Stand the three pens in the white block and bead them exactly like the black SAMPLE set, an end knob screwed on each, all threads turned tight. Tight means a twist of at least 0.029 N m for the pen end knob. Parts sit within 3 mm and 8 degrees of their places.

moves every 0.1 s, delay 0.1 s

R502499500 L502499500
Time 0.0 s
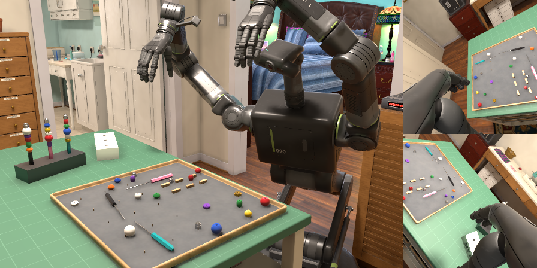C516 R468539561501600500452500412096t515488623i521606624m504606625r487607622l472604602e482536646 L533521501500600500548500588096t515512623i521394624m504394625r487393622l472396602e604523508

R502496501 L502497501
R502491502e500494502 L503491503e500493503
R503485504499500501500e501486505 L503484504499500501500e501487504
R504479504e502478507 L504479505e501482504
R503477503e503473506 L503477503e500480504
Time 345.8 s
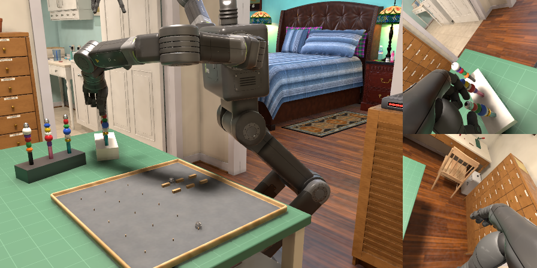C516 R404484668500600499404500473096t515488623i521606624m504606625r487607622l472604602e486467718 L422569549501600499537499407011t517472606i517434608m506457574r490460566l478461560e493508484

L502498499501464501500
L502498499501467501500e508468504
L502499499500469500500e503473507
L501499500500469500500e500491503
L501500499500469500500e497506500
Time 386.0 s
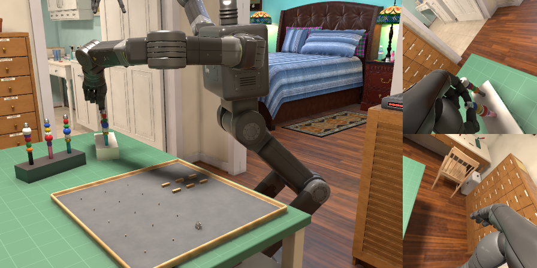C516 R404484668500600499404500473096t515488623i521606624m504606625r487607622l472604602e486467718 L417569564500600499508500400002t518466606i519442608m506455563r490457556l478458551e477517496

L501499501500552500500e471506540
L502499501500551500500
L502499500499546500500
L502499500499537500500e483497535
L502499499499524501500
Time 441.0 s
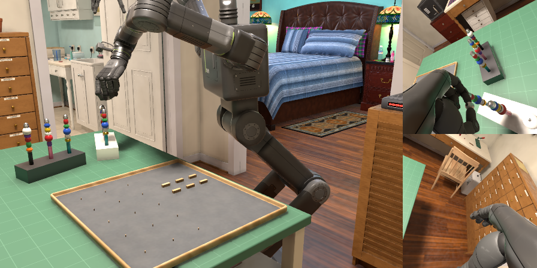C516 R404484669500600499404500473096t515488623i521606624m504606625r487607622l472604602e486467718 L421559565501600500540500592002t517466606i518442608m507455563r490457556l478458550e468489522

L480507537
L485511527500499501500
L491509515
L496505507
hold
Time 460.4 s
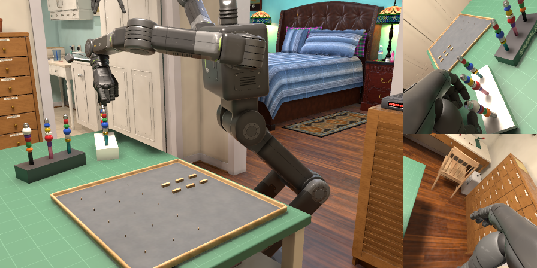C516 R404484669500600499404500473096t515488623i521606624m504606625r487607622l472604602e486467718 L414569579501600500457500590010t517471607i518435608m506456574r490460566l479461559e457508548

L502499498i500505500
Lt500498500i500505500
Li501505500
Lt500501500i501503500
Lt500500499i500502499
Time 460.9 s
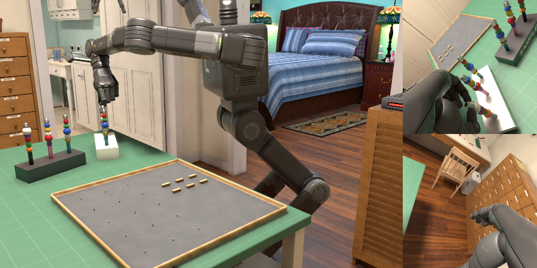C516 R404484669500600499404500473096t515488623i521606624m504606625r487607622l472604602e486467718 L414568578501600500457500590004t518468607i519442608m506456574r490460566l479461559e457508547

Lt500497498i500502498m500500497r500500497l500500498
L501500499500508500500i500503498l501500497
L501500499500519500500t501495498i501505498m500500497r500500497e501498492
L501499498500533500500m500500497r500500497l501499497e501501482
L501500498501544500500m500500497r500500497
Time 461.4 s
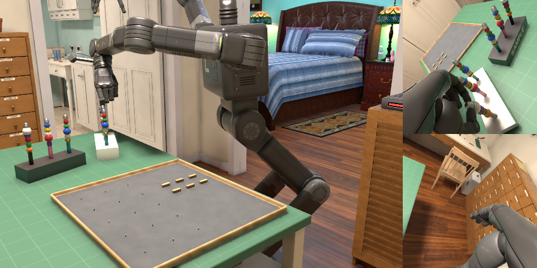C516 R404484669500600499404500473096t515488623i521606624m504606625r487607622l472604602e486467718 L414568578501600500483500599002t518467606i519442608m506456570r490460562l479461556e457507543

L500500498501551501500t500496498m500500497r500500497l500500498e506484472
L500500498500553500500m500500497r500500497l500500498
L500500499500554500500
L500500499500553500500m500500497r500499498l500499498
L499500499500554500500
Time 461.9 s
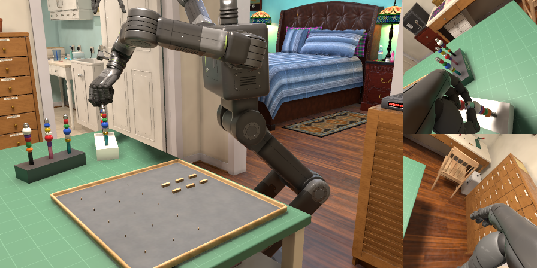C516 R404484669500600499404500473096t515488623i521606624m504606625r487607622l472604602e486467718 L414568578500600500571500571002t518466606i519442608m506456566r490460558l479460553e462501525

L499500499500553500500e518498456
L500500499501553500500m500499498r499499498l500499499
L500500500501553500500e520505461
L500500500501551500500
L500500500501546500500r500498499
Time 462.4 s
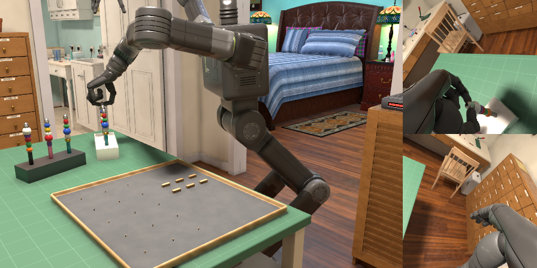C516 R404484668500600499404500473096t515488623i521606624m504606625r487607622l472604602e486467718 L413568578500600499598500482002t518466606i519442608m506455563r490458556l478458551e473502505

L500500500501542500500
L500500500501539500500
L500500500500538500500
L500500500500537500500e497515500
L500500500500537500500
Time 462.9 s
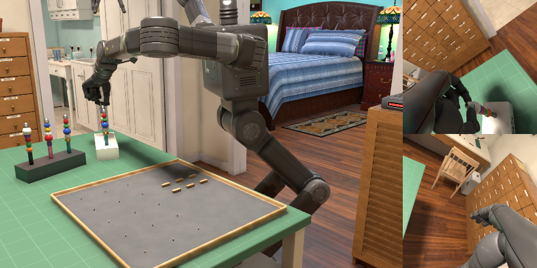C516 R404484669500600499404500473096t515488623i521606624m504606625r487607622l472604602e486467718 L413568578500600499562500422002t518466606i519442608m506455563r490457556l478458551e476508499

L501500500501537500500e492524506
L501500500500540500500
L501500500500546500500
L501500500500551499500e477517536
L502500500500553500500
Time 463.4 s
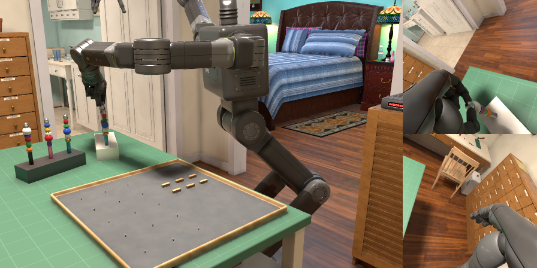C516 R404484669500600499404500473096t515488623i521606624m504606625r487607622l472604602e486467718 L413568579500600500489500401002t518466606i519442608m506455563r490457556l478458551e468520509

L502500501499554500500
L503500500499554500500e478499557
L503500500499551500500
L502500499499541501500
L502500499499529500500
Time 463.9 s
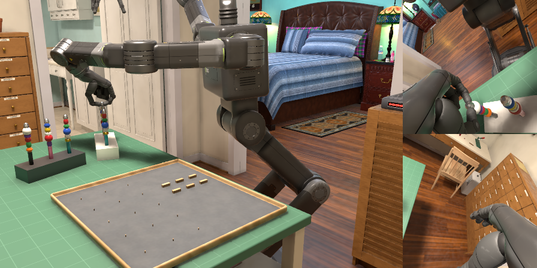C516 R404484669500600499404500473096t515488623i521606624m504606625r487607622l472604602e486467718 L413568580500600502415501447002t518466606i519442608m506455563r490457556l478458551e457521534

L501500498499514500500
hold
hold
hold
Lt500498499i500503498
L501500499499500501500t500499500i500501500
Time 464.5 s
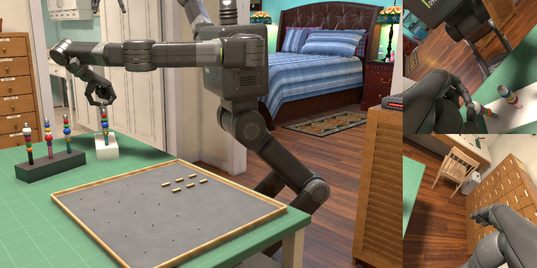C516 R404484668500600499404500473096t515488623i521606624m504606625r487607622l472604602e486467718 L413568580501600502409501458002t518466606i519442608m506455563r490457556l478458551e457520538

Lt500501500i500499500
Lt500502500i500498500
Lt500503501i500498500
Lt500503501i500497500
Lt499505501i499494500m500501503r500502502l500501501
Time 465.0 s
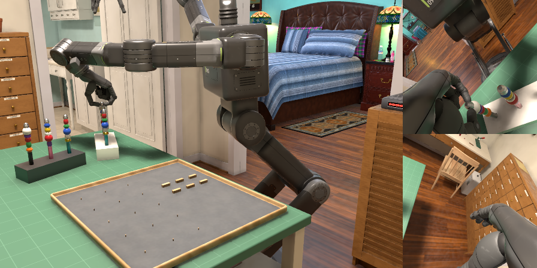C516 R404484669500600499404500473096t515488623i521606624m504606625r487607622l472604602e486467718 L413569580500600501409500458006t518469607i518440608m506455563r490457556l478458551e457520538

Lt499503500m500501506r500501504l501503503
Lt499501499r500502507l501502505
Lm500500506
Lm500500506r500500504l500500502
Lr500500502l500500502
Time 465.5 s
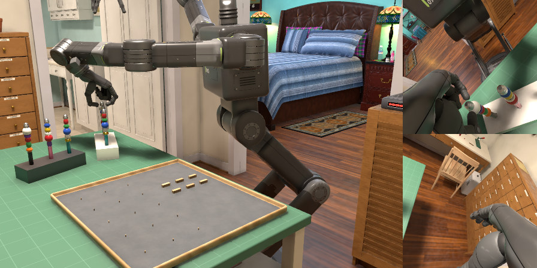C516 R404484669500600499404500473096t515488623i521606624m504606625r487607622l472604602e486467718 L413569580500600501409500458011t517472606i517434608m506456570r490459563l479461556e457520538

L501499499500496500500r500500502
L501499499500486500500r500500502l500500502e503498486
L500499498500473500500r500500502
L500499498500461501500r500501501l501500502
L500499498500453500500e515503450
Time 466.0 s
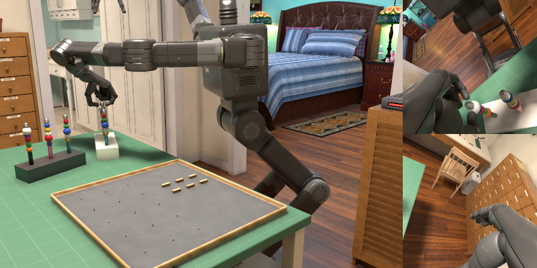C516 R404484669500600499404500473096t515488623i521606624m504606625r487607622l472604602e486467718 L413569579500600500424500435011t517472606i517434608m506456574r490459566l478461559e459521527

L501498498501450500500
L501498499501449500500e522496451
L501499499501450501500
L500499499501451501500e522485464
L501499499501455501500
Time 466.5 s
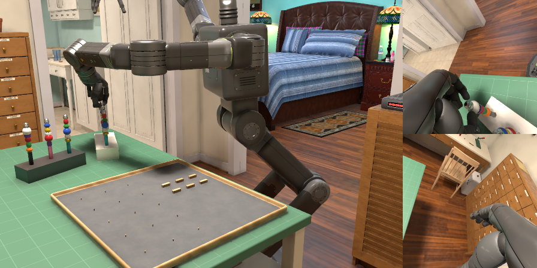C516 R404484668500600499404500473096t515488623i521606624m504606625r487607622l472604602e486467718 L413569579500600499504499400011t517472606i517434608m506456574r490460566l479461560e471517504

L501498498501457501500e515466484
L502498498501461500500
L502498498501465500500
L502500499500466500500
L502499499500466500500e499486506
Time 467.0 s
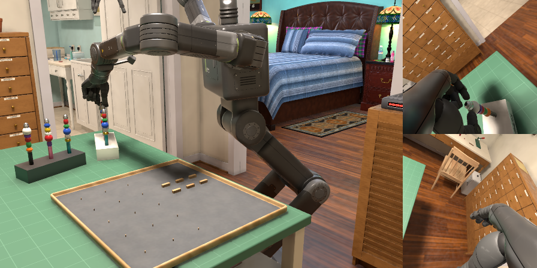C516 R404484669500600499404500473096t515488623i521606624m504606625r487607622l472604602e486467718 L413569578500600499570500428011t517472606i517434608m506456574r490460566l479461560e476500501

Re500501500 L502499499500465500500e496506503
L501499498500463500500e492513506
L501498499500457501500
L501499500500452501500
L501499500500449500500e480493536
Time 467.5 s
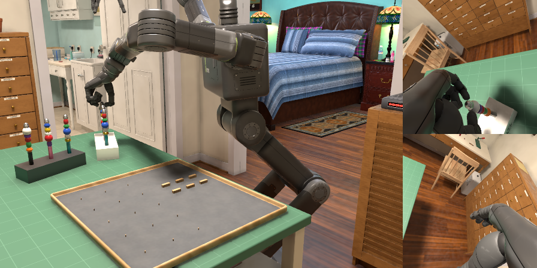C516 R404484668500600499404500473096t515488623i521606624m504606625r487607622l472604602e486467718 L413569578500600500599500490011t517472606i517434608m506456574r490460566l479461560e471502507

L502499499500449500500
L502499499499449500500
L503499500499449499500e483498544
L503499500500450499500e486498544
L502499500499450500500
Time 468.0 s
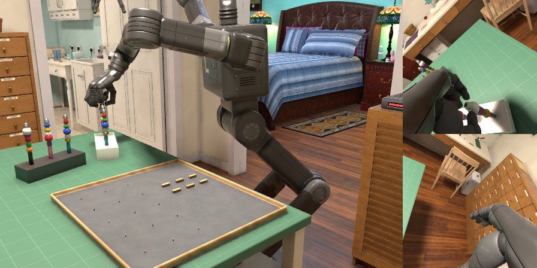C516 R404484669500600499404500473096t515488623i521606624m504606625r487607622l472604602e486467718 L414569578500600500569500573011t517472606i517434608m506456574r490460566l479461560e461501528

L502499501499449499500e488520537
L503500501500450499500e489531531
L503500500500450499500e493517531
L502500500500453500500e497498532
L501498501500460501500e500492526
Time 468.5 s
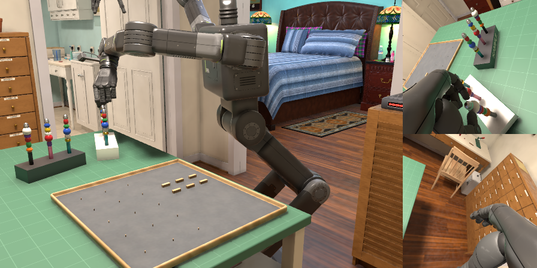C516 R404484669500600499404500473096t515488623i521606624m504606625r487607622l472604602e486467718 L414569578501600500484500599011t517472606i517434608m506456574r490460566l479461560e457508544

L501498500500470500500e500494521
L501499499500485500500
hold
L501499499500500500500
L501499499
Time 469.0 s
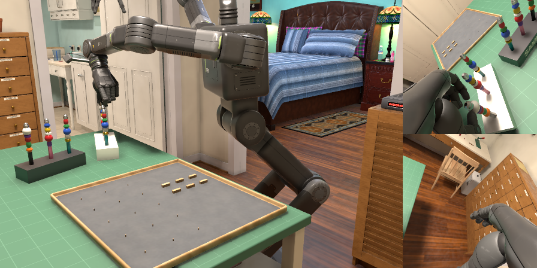C516 R404484669500600499404500473096t515488623i521606624m504606625r487607622l472604602e486467718 L414569579500600500450500587011t517472606i517434608m506456574r490460566l479461560e457507549

hold
hold
Li500501500
Lt501495500i501505500
L502499500
Lt500496500i500505500
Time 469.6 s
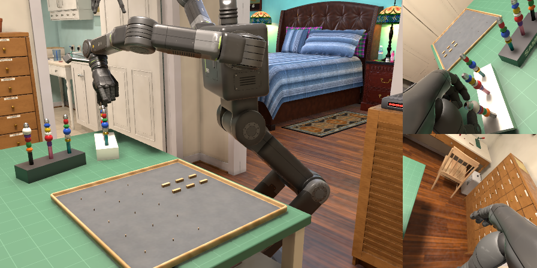C516 R404484669500600499404500473096t515488623i521606624m504606625r487607622l472604602e486467718 L414569579500600500450500587006t518468606i518438608m506456574r490460566l479461560e457507549

Li501505500
Lt500499500i501505500
Lt500502500i500501499
Lt500499498i500503497m500500499r500500499l500500498
Lt500498498m500500497r500500497
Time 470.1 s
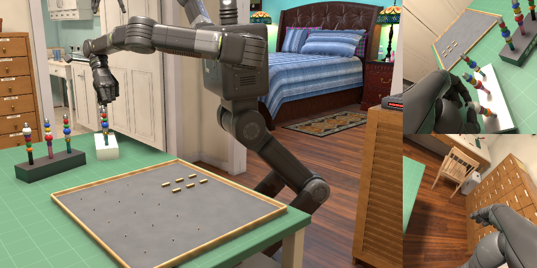C516 R404484669500600499404500473096t515488623i521606624m504606625r487607622l472604602e486467718 L414569579500600500450500587004t518468606i518441607m506456574r490460566l479461559e457507549

Lt500496498i501505498l500500497
Lm500500497r500500497
Lm500500497r500500497l501499497
Lm500500497r500500497
Lm500500497r500500497l501499498
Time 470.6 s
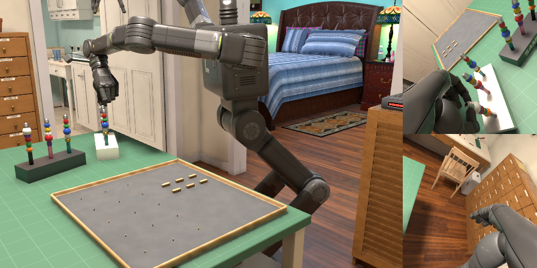C516 R404484669500600499404500473096t515488623i521606624m504606625r487607622l472604602e486467718 L414569579500600500450500587002t518466606i519442607m507456569r490460561l479460555e457507549

Lm500500497r500500497l500500498
L501500499500507500500
L501500498500519500500t500498499m500500497r500499498l500500498e500501491
L501500498501533500500e500503481
L501500498501544500500e501504473
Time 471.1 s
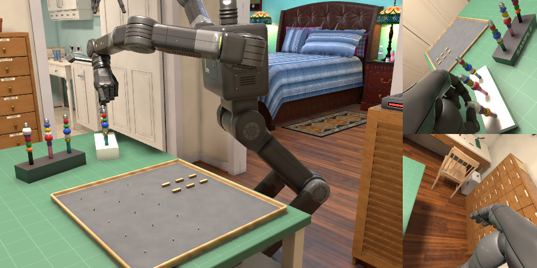C516 R404484669500600499404500473096t515488623i521606624m504606625r487607622l472604602e486467718 L414569579501600500474500597002t518466606i519442607m507456564r490459558l479460552e457507545

L500500498500551500500m500499498r499499499l500499499
L500500498500553500500e507486469
L500500498500554500500
L500500498500554500500r500499499l500499499
L499500498500554500500
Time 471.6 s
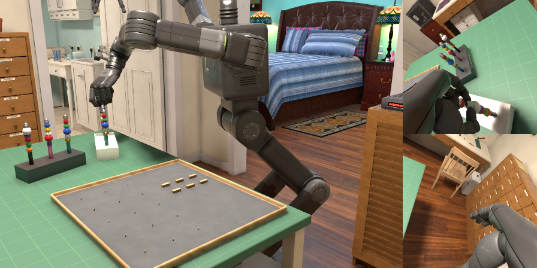C516 R404484669500600499404500473096t515488623i521606624m504606625r487607622l472604602e486467718 L414569578501600500564500577002t518466606i519442607m507455562r490458557l478459551e461502527

L499500499500553500500
L500500499501553500500
L500500500501553500500e521504457
L500500500501552500500
L500500500501549500500e518506470
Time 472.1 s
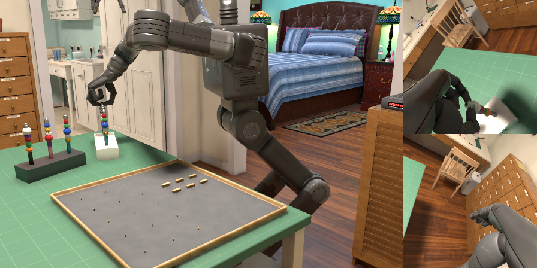C516 R404484668500600499404499473096t515488623i521606624m504606625r487607622l472604602e486467718 L413569578501600499600499491002t518466606i519442607m507455562r490458556l478458551e472503506

L500500500501545500500
L500500500501540501500
L500500500501538500500
L500500500501537500500
L500500500501536500500e497517500
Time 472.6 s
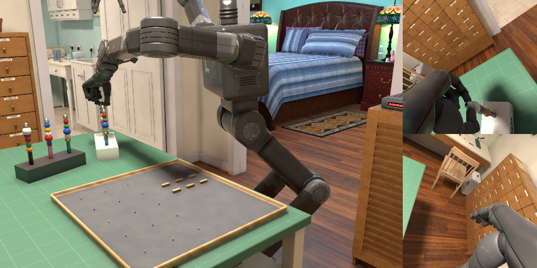C516 R404484669500600499404500473096t515488623i521606624m504606625r487607622l472604602e486467718 L413569578500600499571499430002t518466606i519442607m507455562r490458556l478458551e476507499

L500500500500537500500
L501500500500540500500
L501500500500545500500e484523521
L501500500500550500500
L502500501500552500500
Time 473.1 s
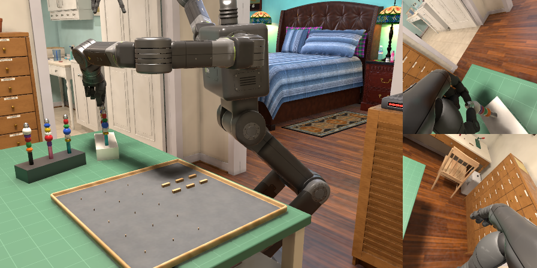C516 R404484669500600499404499473096t515488623i521606624m504606625r487607622l472604602e486467718 L412569579499600500495500400002t518466606i519442607m507455562r490458556l478458551e469520507

L503500501500553499500e476506548
L503500500499554499500
L502500500499550500500
L502500500499540500500
L503500499499528500500e492494533
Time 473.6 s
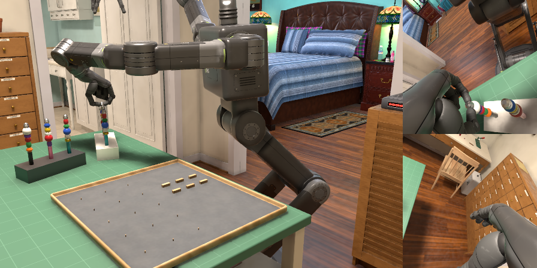C516 R404484669500600499404500473096t515488623i521606624m504606625r487607622l472604602e486467718 L413569580499600501424500435002t518466606i519442607m507455562r490458556l478458551e459521527

L502499498499514500500
hold
hold
hold
Lt500499500i501503499
Lt500499500i500501500
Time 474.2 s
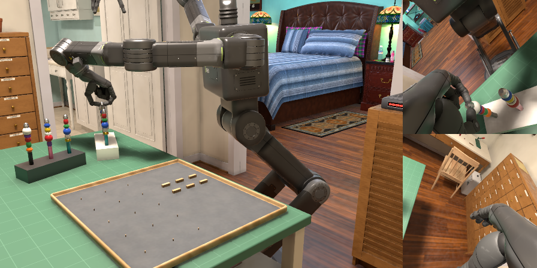C516 R404484668500600499404500473096t515488623i521606624m504606625r487607622l472604602e486467718 L413569580500600501413500450002t518466606i519442608m507455562r490458556l478458551e457520535

Lt500501500i500499500
Lt500502500i499498500
Lt500503500i500498500
Lt500503500i500497500
Lt500504500i500495500m500501504r500501502l500501501
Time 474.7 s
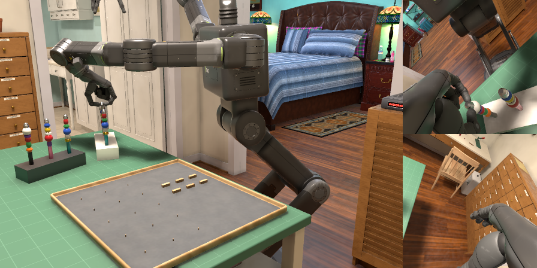C516 R404484669500600499404500473096t515488623i521606624m504606625r487607622l472604602e486467718 L413569579500600501413500450006t518469606i518440608m507455562r490458556l478458551e457520535

Lt500502500i499495500m500502507r500501506l501502505
Lm500502508r500501505l500502504
Lm500500506l501502504
Lm500499505r500500502l501502503
Lr500500502l501501503
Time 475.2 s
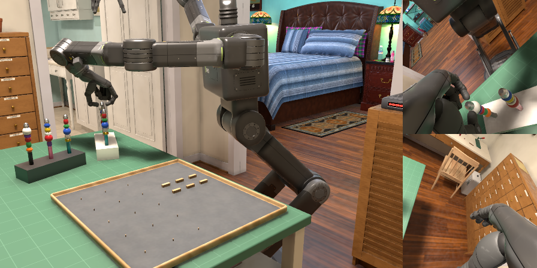C516 R404484669500600499404500473096t515488623i521606624m504606625r487607622l472604602e486467718 L413569579500600501413500450011t518471606i517434608m507457571r490459561l478461556e457520535

L501499499500495500500r500500502
L501500499500484500500r500500502
L501500499500470500500r500500502l500500501
L501499498500458500500r500500502l500500501e513503455
L500498498500451501500
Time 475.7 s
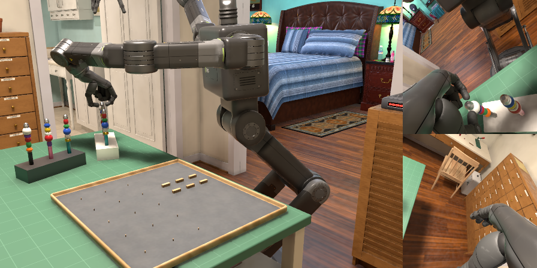C516 R404484669500600499404500473096t515488623i521606624m504606625r487607622l472604602e486467718 L413569579500600500432500426011t518471606i517434608m507456574r490459565l479462559e461521523

L500498498501447501500l500499501e522497448
L501499499501448500500
L501498499501449500500e523486462
L501498499501451501500e521474470
L501498499501457501500
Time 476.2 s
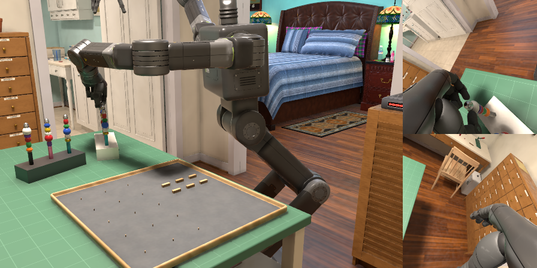C516 R404484669500600499404500473096t515488623i521606624m504606625r487607622l472604602e486467718 L413569579500600499519499402011t518471606i517434608m507456574r490459566l478461560e473515502

L502499499501462501500e511467491
L502498499501464501500
L502498498501465500500
L502499499500466500500e500485504
L502500499500464500500e496507504
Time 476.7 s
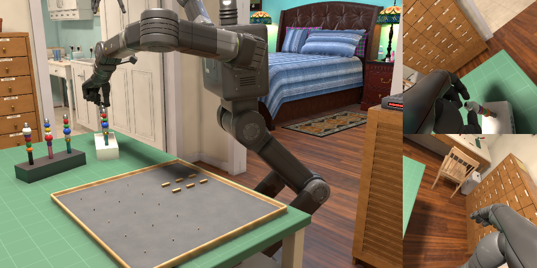C516 R404484669500600499404500473096t515488623i521606624m504606625r487607622l472604602e485468718 L413569578500600499577500436011t518471606i517434608m507456574r490459566l478461560e476500501

L501499498500457500500e490513509
L500498498500452500500
L501499499500448500500
L501499500500447501500
L502499500499446500500e479496542
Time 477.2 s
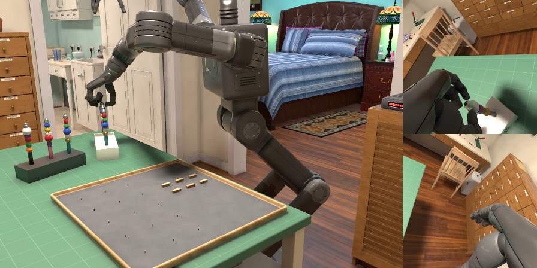C516 R404484669500600499404500473096t515488623i521606624m504606625r487607622l472604602e486467718 L413569578500600500599499513011t518471606i517434608m507456574r490459566l478461560e468503511

L503499499499446500500
L503499499499447500500e483497548
L503500500500447499500
L502499500500447499500
L503500501500447499500
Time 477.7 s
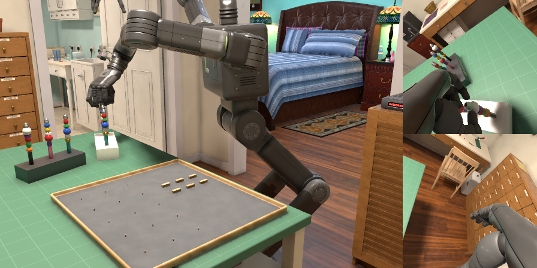C516 R404484669500600499404500473096t515488623i521606624m504606625r487607622l472604602e486467718 L414569578500600501546500589011t518471606i517434608m507456574r490459566l478461560e459505533

L502499501499447499500e492516537
L502499501500450499500e496505533
L502499500500459500500e499496526
L502498500500471500500e500493520
L502499500500485500500
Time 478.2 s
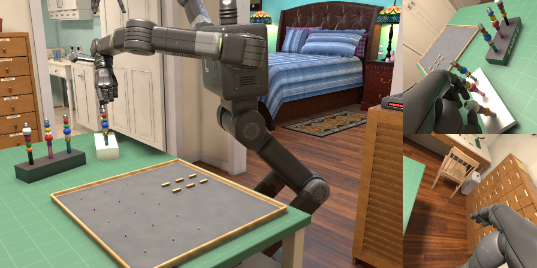C516 R404484669500600499404500473096t515488623i521606624m504606625r487607622l472604602e486467718 L414569579500600500463500593011t518471606i517434608m507456574r490459566l478461560e457507547

hold
hold
hold
L500499499500500500500t500496500i501504500
Lt500495500i501505500
L501499499i501505500
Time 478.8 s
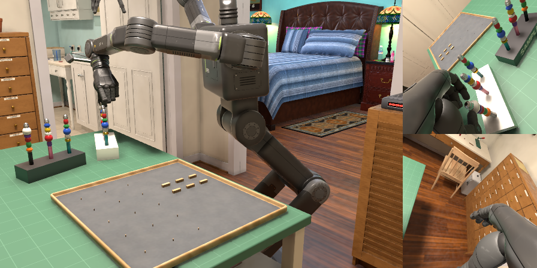C516 R404484669500600499404500473096t515488623i521606624m504606625r487607622l472604602e486467718 L414569579500600500455500590008t518470606i518436608m507456574r490459566l478461560e457507548

Li500505500
Li500505500
Lt500501499i500502498
Lt500499498i501503497m500500498r500500498l500500498
L501499499m500500497r500500497
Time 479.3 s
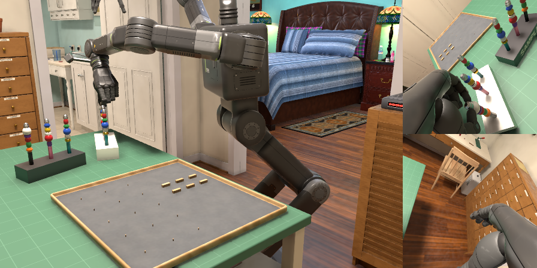C516 R404484669500600499404500473096t515488623i521606624m504606625r487607622l472604602e486467718 L414569579500600500456500590004t518468606i518441607m507456573r490459565l478461559e457507548

Lt500495499i500504499m500500497l501500497
Li500504499m500500497r500500497
Lt501495499i501505499m500500497r500500497l501499498
Lt501494498m500500497l500500498
Lt501494497i501506498m500500497r500500497l500500498
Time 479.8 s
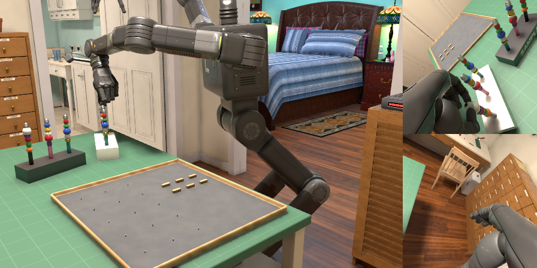C516 R404484669500600499404500473096t515488623i521606624m504606625r487607622l472604602e486467718 L414569579500600500456500590002t518467606i519442608m507456568r490459561l479460555e457507548

Lt501493497i501507497m500500497l500500498
L501500499500503500500t501492497i501508497m500500497r500499498l500499498
L501500499500514500500e500501494
L501500498500527500500m500499498r500499498l500499498e500504485
L501501498500541500500e501504476
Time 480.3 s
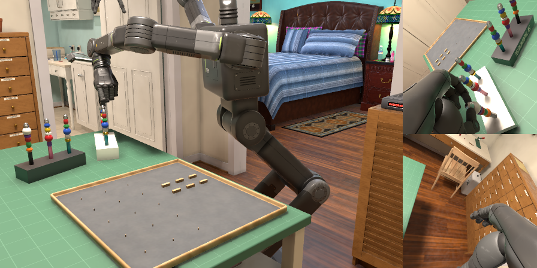C516 R404484669500600499404500473096t515488623i521606624m504606625r487607622l472604602e486467718 L414568578500600500474500596002t518466606i518443608m507456564r490459558l478459553e457507545

L500501498500550500500
L500501498500553500500m500500499r499499499l500499499e508479471
L500501498500554500500e511475468
L500501499500554499500
L500501499500553499500
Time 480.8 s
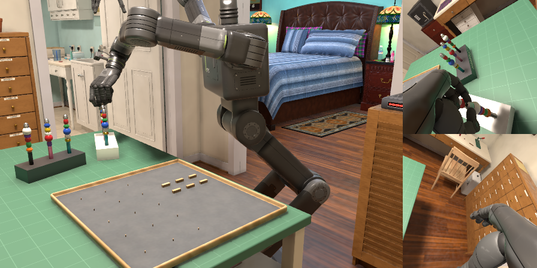C516 R404484669500600499404500473096t515488623i521606624m504606625r487607622l472604602e485467718 L414568578500600499563500578002t518466606i518443608m507455563r490458556l478458551e462500528

L500501499500553500500
L500501499501554500500
L500501499501554500500e520504458
L500501500501552500500
L500501500500548500500
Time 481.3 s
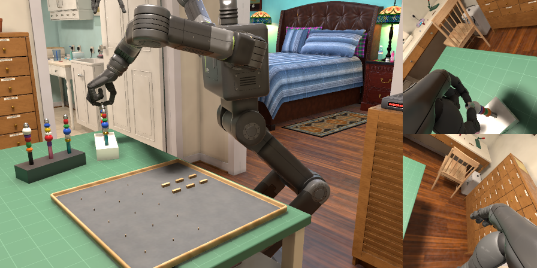C516 R404484668500600499404499473096t515488623i521606624m504606625r487607622l472604602e486467718 L413568578500600499600500493002t519466606i518443608m507455563r490458556l478458551e472501507

L500501500501545500500
L500501500501541500500
L501501500501538500500
L501501500501537500500e501509496
L501501500501537500500
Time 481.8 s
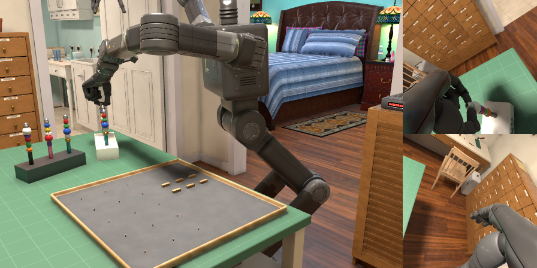C516 R404484669500600499404500473096t515488623i521606624m504606625r487607622l472604602e486467718 L413568578500600499569500428002t519466606i518443608m507455563r490458556l478458551e476506499

L501501500500537500500
L501501500500539499500
L501501500500544499500
L502501500500550499500e480522529
L502501501500554499500
